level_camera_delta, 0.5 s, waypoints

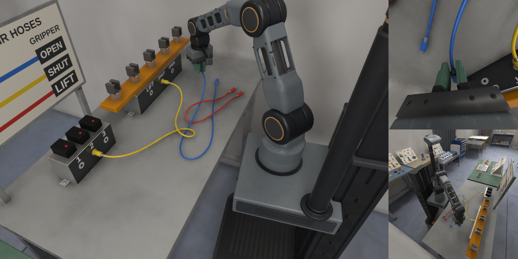R -4 619 1053, -4 100 7, -87 0 -50, 14. Base. Camera 1551, -3 68 74, 100 4 0

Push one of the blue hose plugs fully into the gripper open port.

R461511511500445500486 B500500500
